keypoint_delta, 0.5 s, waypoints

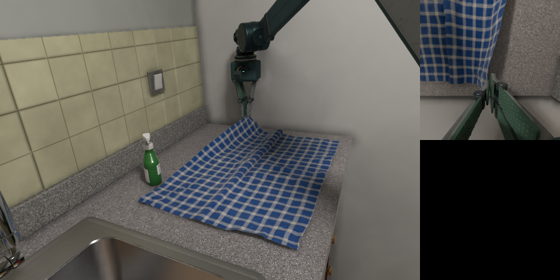R 132 346 1196, -1 100 1, -87 -1 49, 2. Camera 454, -3 36 93, 100 8 0

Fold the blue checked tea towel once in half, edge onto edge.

R575422455498501501506501497
